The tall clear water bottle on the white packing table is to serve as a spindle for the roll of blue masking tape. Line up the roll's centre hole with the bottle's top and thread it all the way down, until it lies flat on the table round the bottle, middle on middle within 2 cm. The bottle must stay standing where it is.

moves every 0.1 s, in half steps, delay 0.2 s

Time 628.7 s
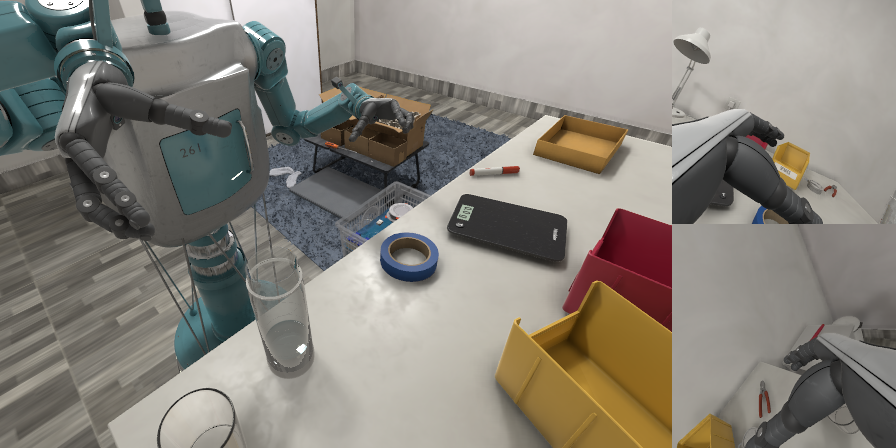C538 R468540321588539471461523411096t515488623i521606624m504606625e373528326 L522586436476519405411535530096t515512623i521394624m504394625e461621526

hold
Lt500502499i500498499
Lt500508497i500491496m500495498
Lt499515492i500485491m500486492
Lt500519487i500478485m500483489
Lt501517487m500485488
Lt502510490i500491491m500491492
Lt500505495i500495495m500492493
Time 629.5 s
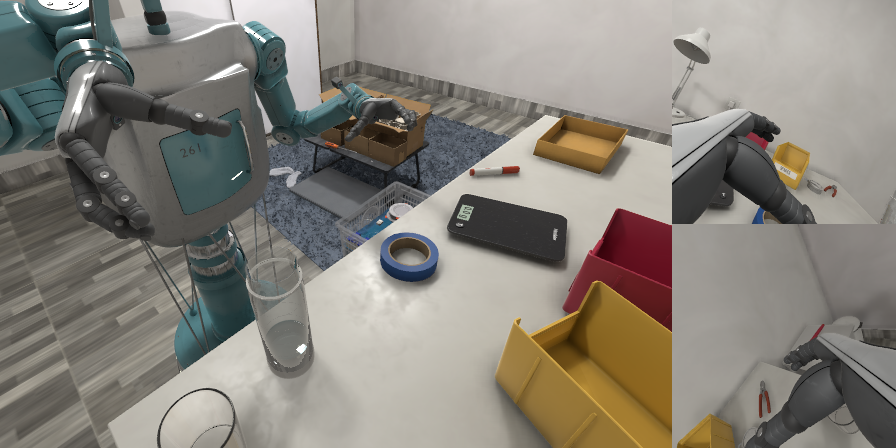C538 R468540321588539471461523411096t515488623i521606624m504606625e373528326 L522586436476519405411535530096t515526616i521381617m504382619e461621526

Lt498502498
Lt499500500i500499500m500499500
L502506492504498502500t500496504i500505504m500505504
R500500500 L507518480511494503500
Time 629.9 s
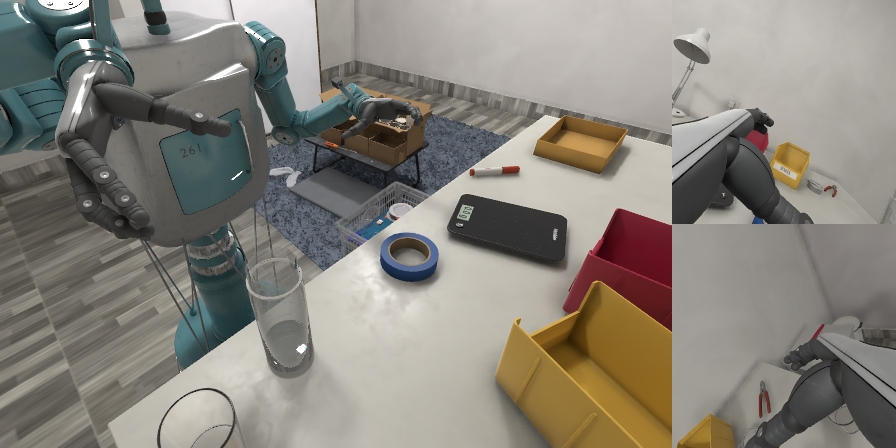C538 R468540321588539471461524411096t515488623i521606624m504606625e373528326 L522586436476519405411535530096t515536607i521371607m504371609e461621526

L512532464519490505500t500495504i500506504m500505504
L515544450526488509500t500496503i500504504m500504504
L519548444529484511500i500503503
L522552442531484510500t500497502i500502502
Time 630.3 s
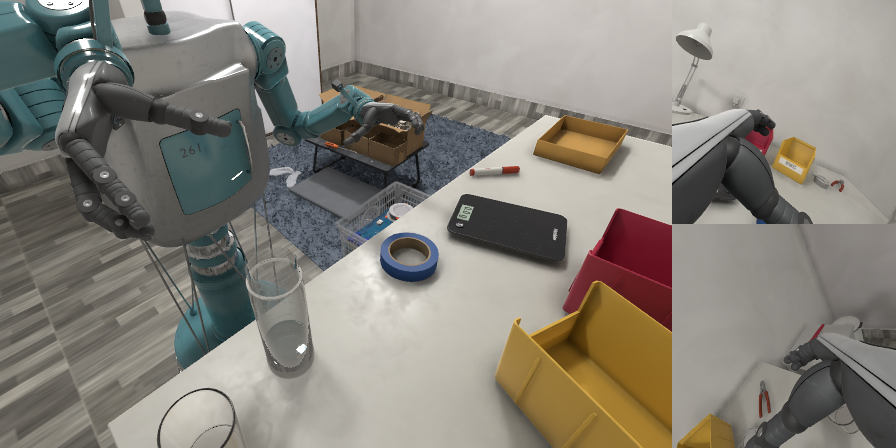C538 R468540321588539471461523411096t515488623i521606624m504606625e373528326 L524590432479526406409531529096t515532610i521376611m504376613e463622525

L522552442531482510500t500499501
L521552440533482509500t500497501i500504502m500503500
L521550440533484509500t499500500i500501500m500500499
L521552440531484510500t500499501i500502501m500501500e536504429
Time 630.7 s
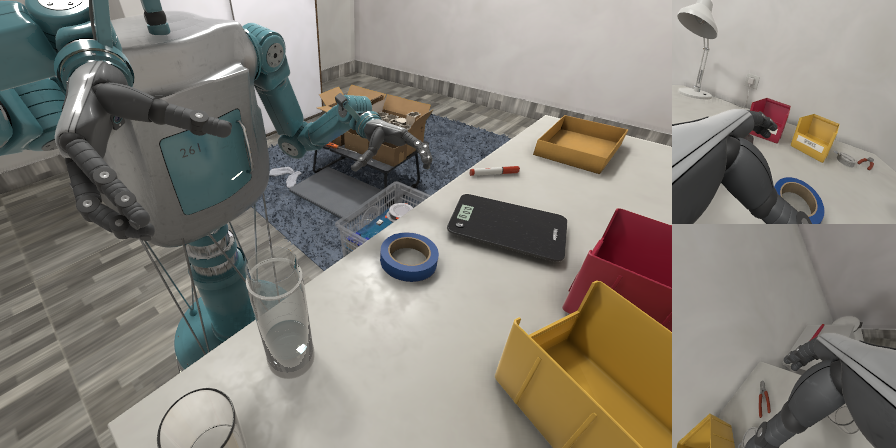C538 R468540321588539471461524411096t515488623i521606624m504606625e373528326 L528600422485542410405520525096t515529613i521379614m504378616e468626511

L521552440531484510500t500502499i500498499m500499500e541498438
L520550443531484510500e549490445
L518542451527486508500m500499500e544488452
L513532463521490504500e527492459
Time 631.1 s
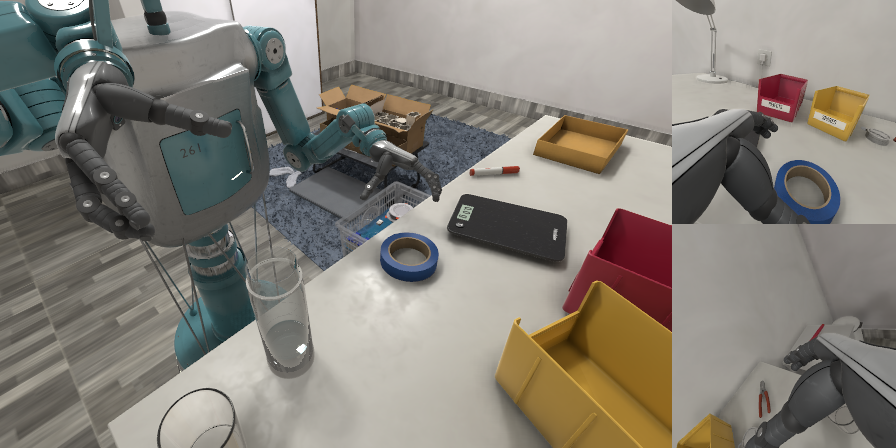C538 R468540321588539471461523411096t515488623i521606624m504606625e373528326 L533613407492562422401506515096t515527614i521380615m504379616e475628496

L508518477511494503500e511496471
L502508492505496502500
hold
hold
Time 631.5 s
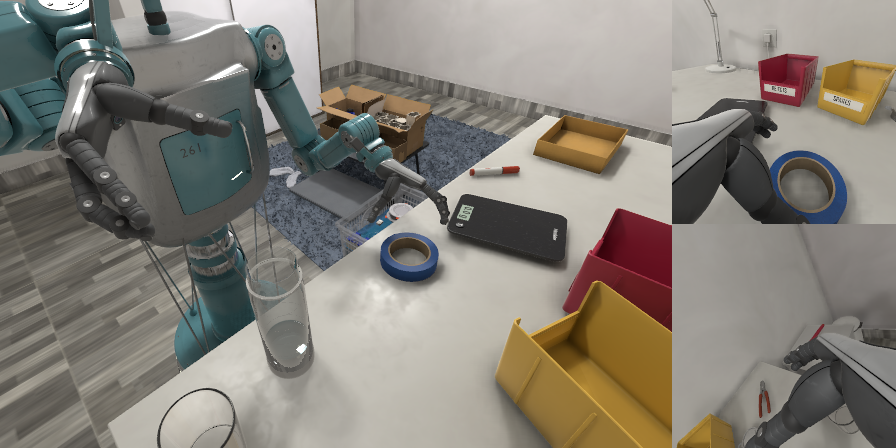C538 R468540321588539471461524411096t515488623i521606624m504606625e373528326 L535620399495573432400500508096t516527614i521379614m504379616e481626487

L499502498
L501512493e507498508
L501524486e509496508
L502536478e507498508
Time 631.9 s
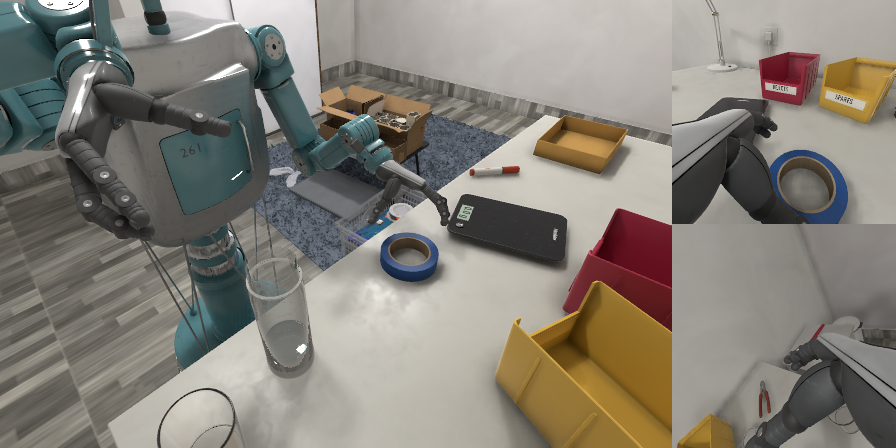C538 R468540321588539471461524411096t515488623i521606624m504606625e373528326 L535621399495574433400500507096t516527614i521379614m504379616e481626486

L501546474e498500501
L501546477e491504496
L499538482
L500526488
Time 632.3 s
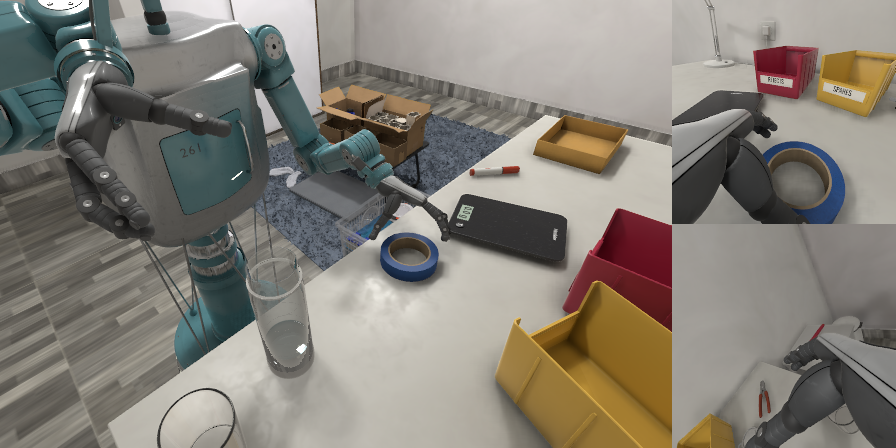C538 R468540321588539471461524411096t515488623i521606624m504606625e373528326 L536629394495574433400500507096t516527614i521379614m504379616e482626488

L501518493
L501510497
hold
L500500500
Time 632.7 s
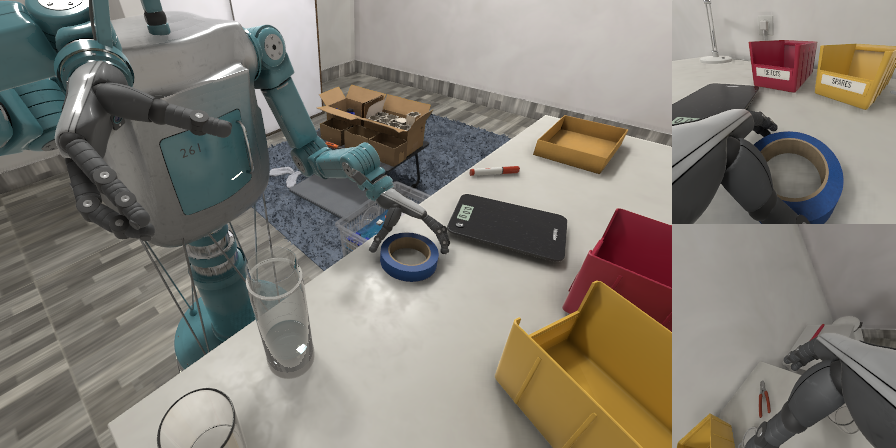C538 R468540321588539471461524411096t515488623i521606624m504606625e373528326 L536635392495574433400500507096t516527614i521379614m504379616e481626487

hold
Lt500497502i500503502m500503502
Lt500491506i500508506m500508506
Lt500488507i500512508m500512508
Li500512508m500512508
Lt500495503m500513504
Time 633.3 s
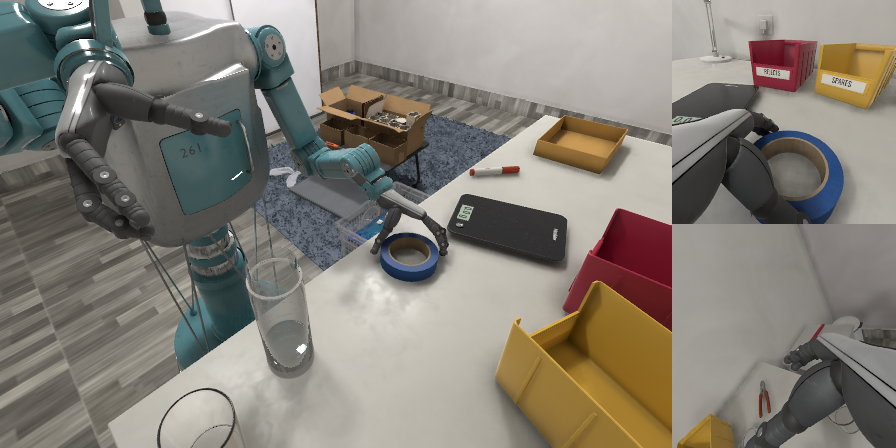C538 R468540321588539471461524411096t515488623i521606624m504606625e373528326 L536635392495574433400500507096t515523617i521383618m504383619e480627487

Lt500504498i500505502m500500499
Lt500498499i499507502m500499498
Lt501489502i499509502m500500499
L499498498t501486504i499509503m500504501
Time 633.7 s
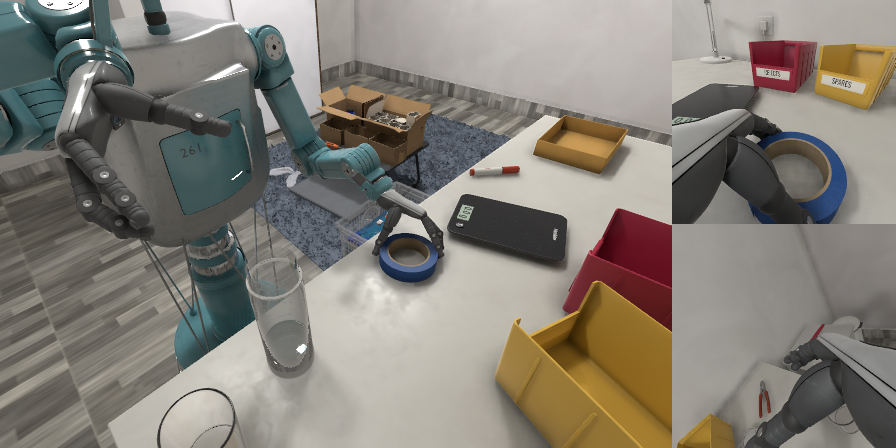C538 R468540321588539471461524411096t515488623i521606624m504606625e373528326 L536634392496574432400501507096t515521619i522389622m504393624e480627487

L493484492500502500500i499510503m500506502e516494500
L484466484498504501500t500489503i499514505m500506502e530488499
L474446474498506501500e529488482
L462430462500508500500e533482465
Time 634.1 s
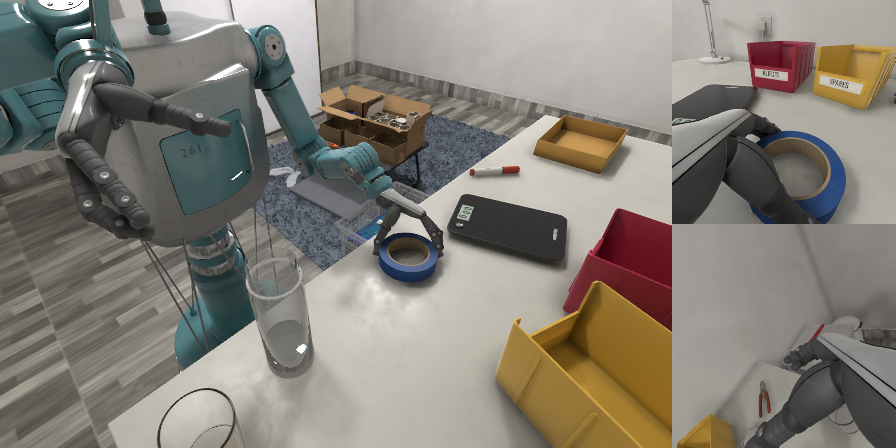C538 R468540321588539471461524411096t515488623i521606624m504606625e373528326 L535632391495574432400501508096t516517620i521389622m504392624e481626487

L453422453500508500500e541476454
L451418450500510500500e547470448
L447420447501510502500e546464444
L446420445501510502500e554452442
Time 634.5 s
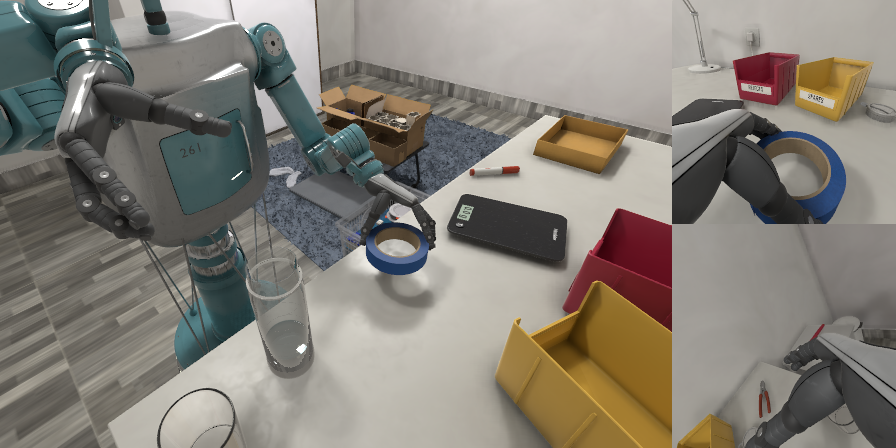C538 R468540321588539471461524411096t515488623i521606624m504606625e373528326 L526618383491573433401500513096t516517620i521389622m504392624e489622481

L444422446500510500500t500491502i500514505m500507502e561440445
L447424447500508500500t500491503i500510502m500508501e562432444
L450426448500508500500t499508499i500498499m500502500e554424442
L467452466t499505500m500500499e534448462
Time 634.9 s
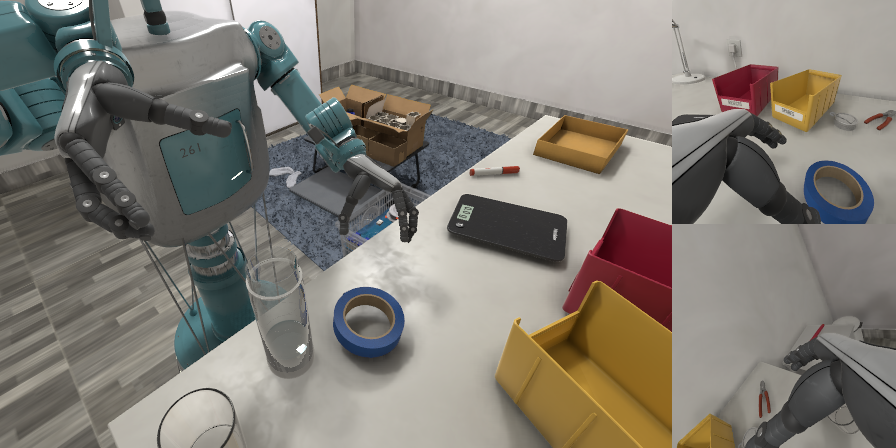C538 R468540321588539471461523411096t515488623i521606624m504606625e373528326 L514601372487574434402500520090t516506623i521404627m504399626e500613468

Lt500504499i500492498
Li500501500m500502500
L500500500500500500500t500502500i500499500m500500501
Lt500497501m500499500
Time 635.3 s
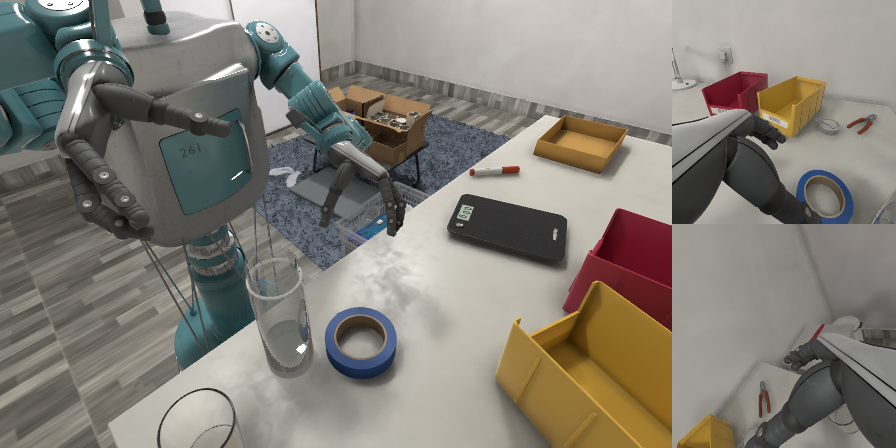C538 R468540321588539471461524411096t515488623i521606624m504606625e373528326 L509593366485574434403500522094t515510623i521401626m504400625e507602460

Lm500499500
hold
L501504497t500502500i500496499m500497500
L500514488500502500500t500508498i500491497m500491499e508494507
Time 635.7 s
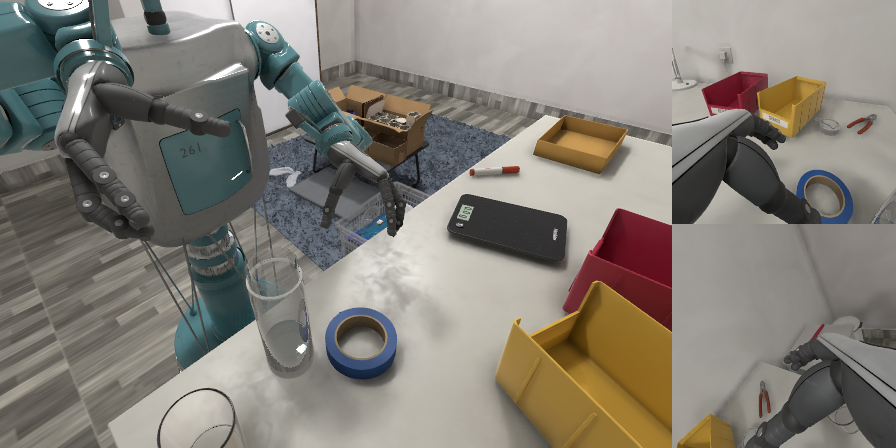C538 R468540321588539471461524411096t515488623i521606624m504606625e373528326 L509593366485574434403500522092t515508624i521401626m504400625e507602460

L502528478500506500500t500514494i500486494m500486495e515490510
L504542470498508501500t500515492i500486492m500487493e508498509
L502554462498510501500t500514492i500487492m500486492
L501558458498512501500t499508494
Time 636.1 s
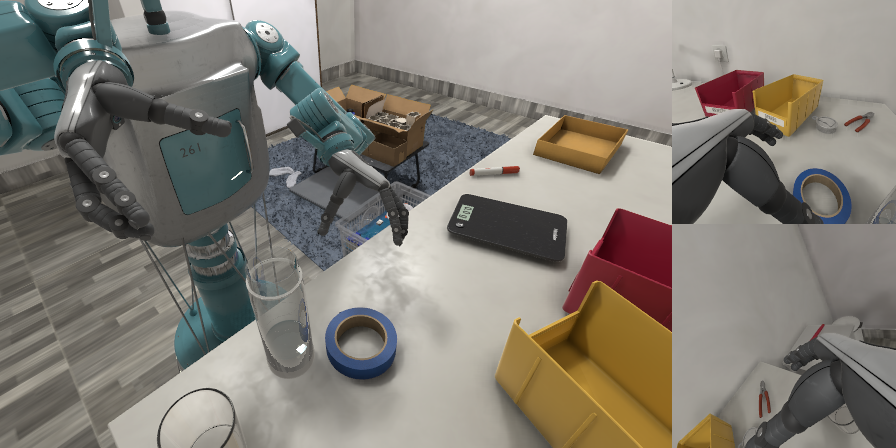C538 R468540321588539471461524411096t515488623i521606624m504606625e373528326 L509596364484574434403501524096t516514622i521392623m504392624e508601461

L501556458498512501500
L502556460498510501500
L502558460498510501500
L501558461498510501500
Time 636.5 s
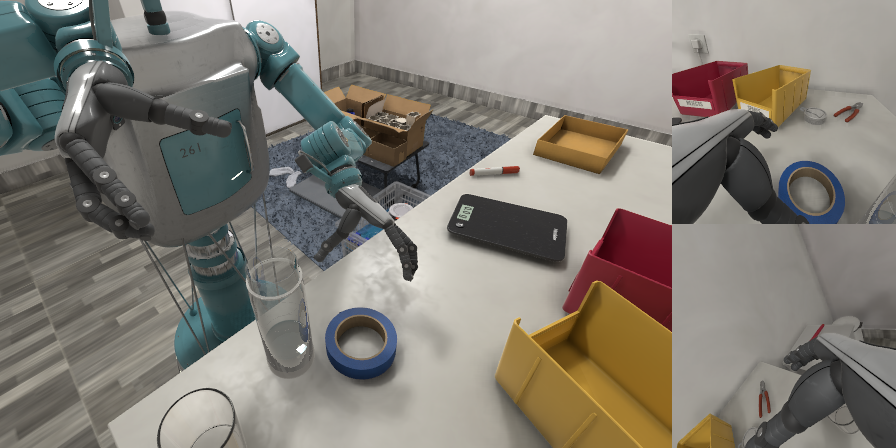C538 R468540321588539471461524411096t515488623i521606624m504606625e373528326 L509609354477573435406500533096t515525615i521379615m504379616e506603461

L502560462498510501500t501502499e489504488
L499560466e486506487
L498560471e480510486
L495556480e478512489
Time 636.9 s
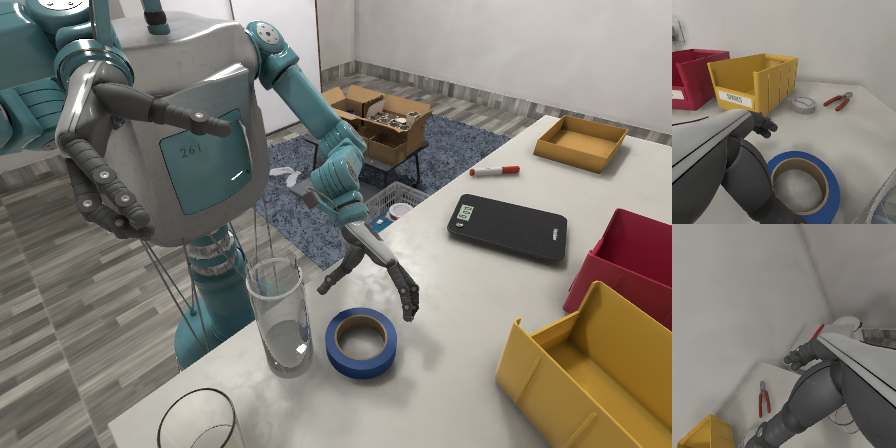C538 R468540321588539471461523411096t515488623i521606624m504606625e373528326 L509622346472572437408499540096t513527614i521379615m504378616e503605458

L497548486e482510492
L498534492e486508496
L497522495e490504499
L499510498
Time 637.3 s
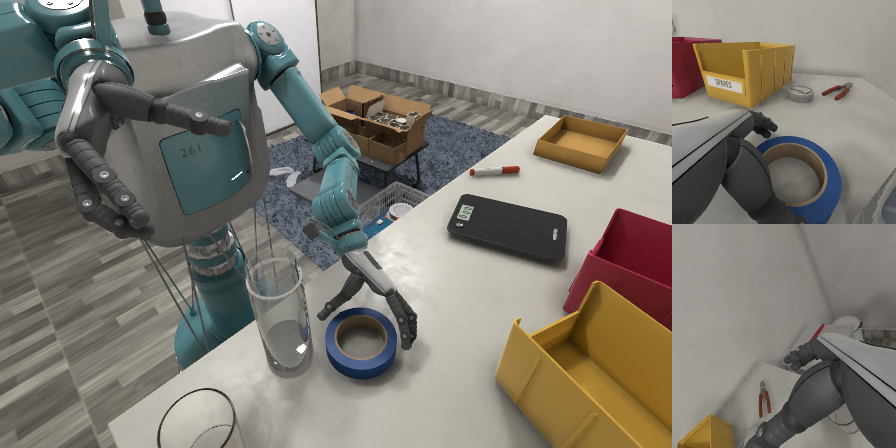C538 R468540321588539471461523411096t515488623i521606624m504606625e373528326 L508633342472572437408499540096t514527614i521379615m504378616e499607455

L500504500
hold
hold
Lt501497502i500504503m500505503
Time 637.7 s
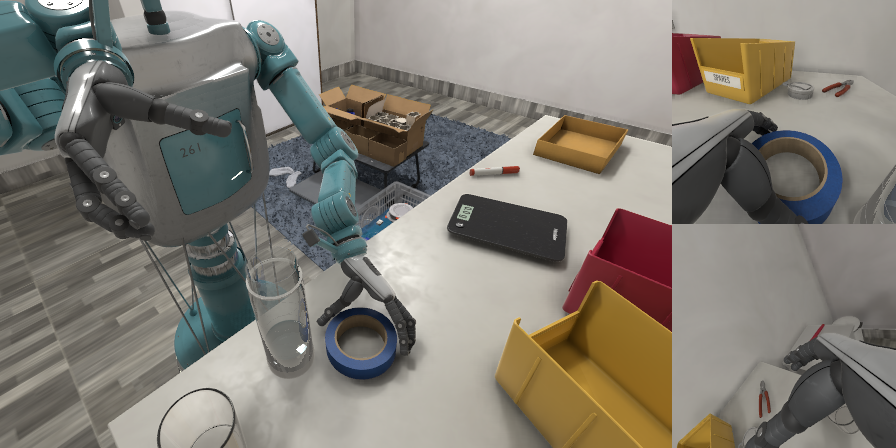C538 R468540321588539471461523411096t515488623i521606624m504606625e373528326 L508635341472572437408500540096t514527614i521379615m504378616e498607455

Lt501491506i500510507m500510507
Lt501488507i500513508m500513508
Li500515507m500513506
Lt500500501i500503501m500514503
Lt500501498i500507502m500500499
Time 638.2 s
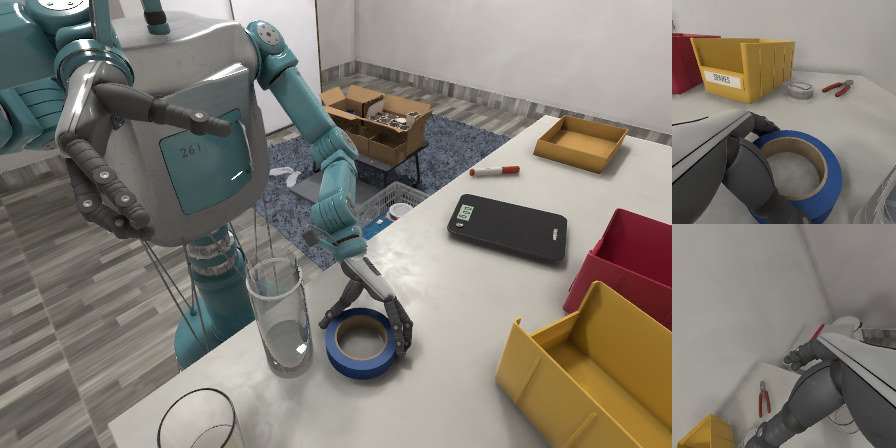C538 R468540321588539471461524411096t515488623i521606624m504606625e373528326 L508635341472572436408500540096t515521618i521386620m504387622e498607455

L500500500t501497500i499506502
L500490500t501493502i500509504m500502502
L500476500t501488504i499509504m500505502
L500464500t500488504i500511504m500506502
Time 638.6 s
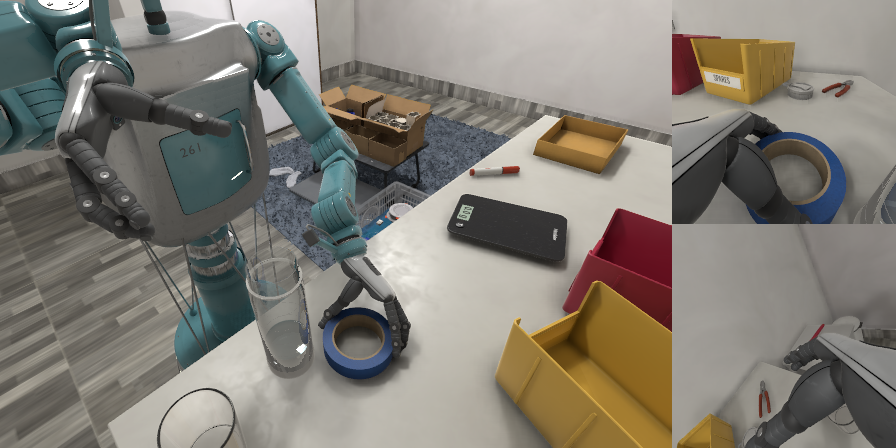C538 R468540321588539471461524411096t515488623i521606624m504606625e373528326 L508635341472572436408500540096t515522617i521391622m504392623e498607455

L500460500i499513504
L502474499t499489503i499514505m500505501
Lt499488503m500506501
Lt499487503i500515505
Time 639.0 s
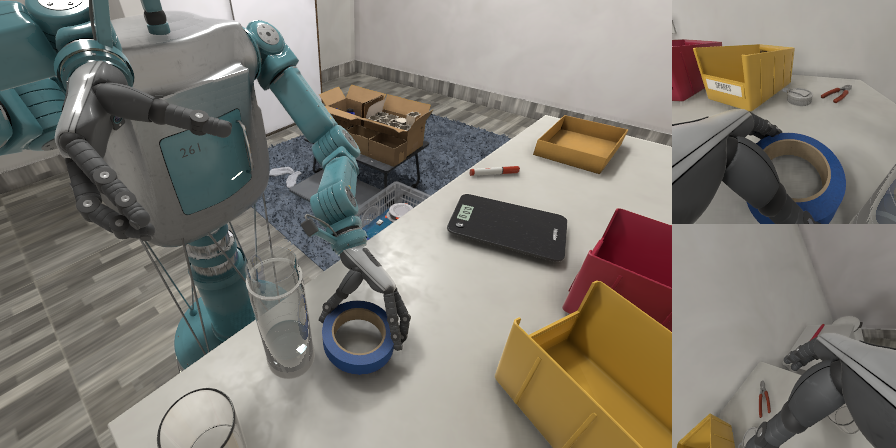C538 R468540321588539471461524411096t515488623i521606624m504606625e373528326 L508628341472572436408500539096t516519619i521389622m504393625e499606454

hold
L498496501t499486503i500517505m501508501
L498480501
L500462500497500499500
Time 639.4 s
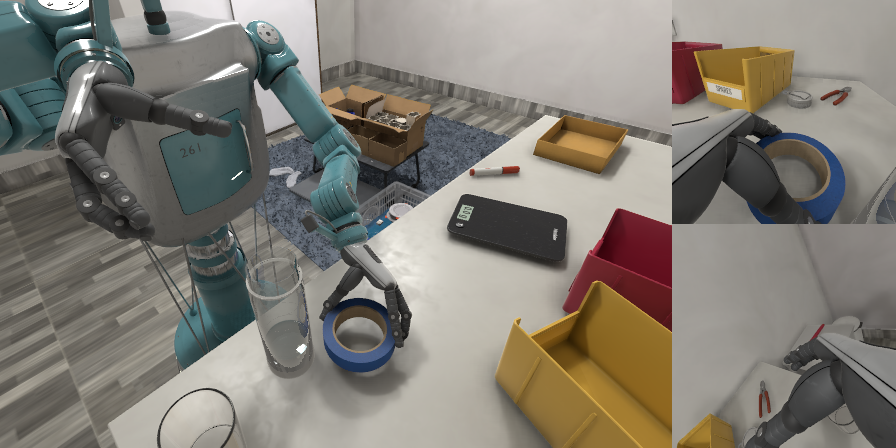C538 R468540321588539471461524411096t515488623i521606624m504606625e373528326 L508627341472572437408499539096t515518620i521389622m504393625e500605454

L502438499e519478494
L502422499
L500412500500502500500
L498408501
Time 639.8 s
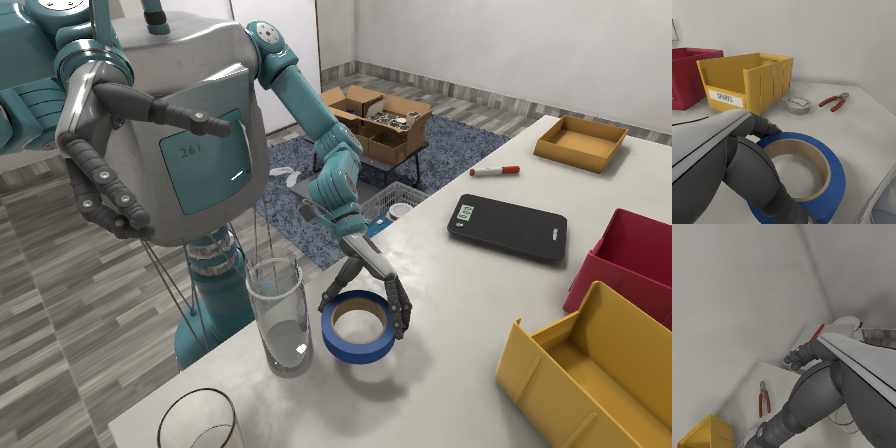C538 R468540321588539471461524411096t515488623i521606624m504606625e373528326 L508622341472572436408500540096t515518620i522390622m504393625e501603454

L500406500499502498500
L500406500497502499500e520456482
L500406500e519454480
L498406501e515452478
